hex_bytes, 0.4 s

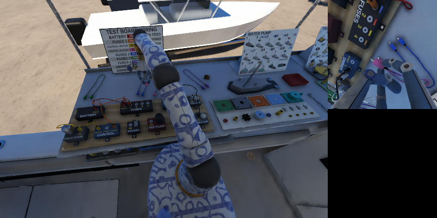R -112 529 579, 2 97 -22, -14 22 96, 19, tips 0 28 101, 12 1 143, -12 3 144. Base. Head -8 55. Camera 649, 0 82 58, 100 0 0

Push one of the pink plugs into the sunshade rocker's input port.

9274F252B68E71E2A5F91800800800800800800800800800800800800800800
